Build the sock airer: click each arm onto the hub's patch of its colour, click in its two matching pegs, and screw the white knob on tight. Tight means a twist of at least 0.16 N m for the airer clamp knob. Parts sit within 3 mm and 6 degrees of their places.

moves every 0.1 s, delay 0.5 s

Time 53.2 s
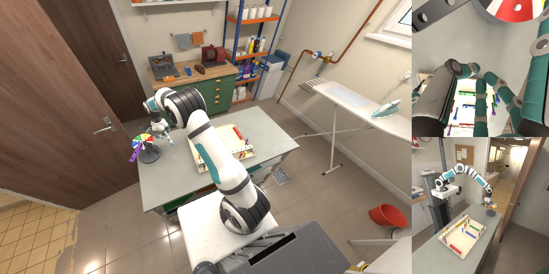C551 R432682400500600500545500590013t500486647i608465633m509510646r492513647l391465633e487567331

R560515520501491500500m499500500
R560515520501490499500t500501500i504499496r501498499
R560515520500490499500
R560515520500490500500
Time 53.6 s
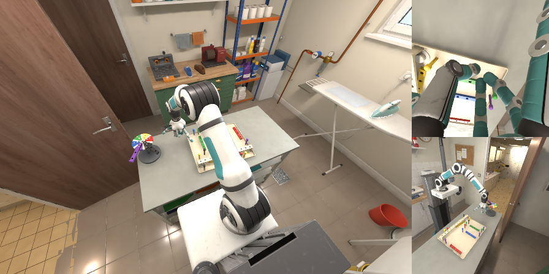C551 R458689409500600500530501595011t500487646i608465633m508510646r492512647l391465633e498565337

R560515520500490500500i506498494
R560515520501490499500
R560515519501490499500
R559515520500491500500i504499496
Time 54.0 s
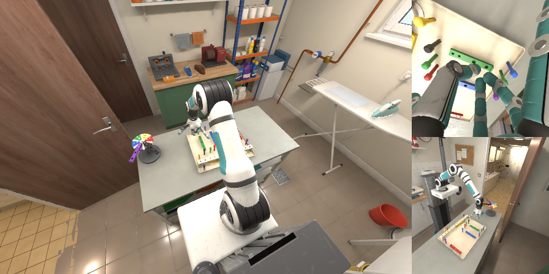C551 R483696417500600500516500599010t500487646i608465634m507510647r492511647l391465633e509567344

R559515520500491500500i504499496
R559515520501490500500
R559515520501490499500
R559515520501490499500
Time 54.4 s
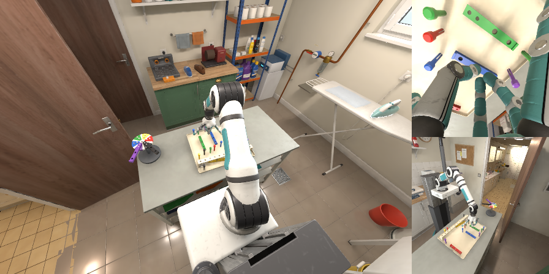C551 R509703426500600500501500600009t500488646i609465632m507510647r493510647l391465633e521573350

R558515519500491500500i504498496
R554514517500491500500
R546512514501492499500
R532507510501495499500i501500499
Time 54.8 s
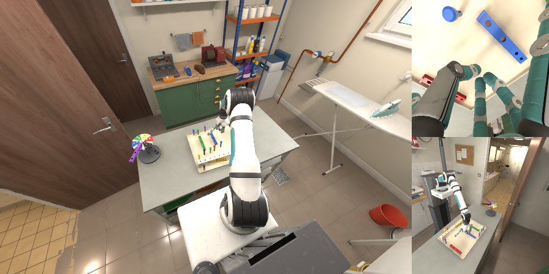C551 R535710435499600499486500599009t500488646i610465632m507510647r493510647l391465633e534583356

R519504506501497499500
R508501502
Ri502499498
hold
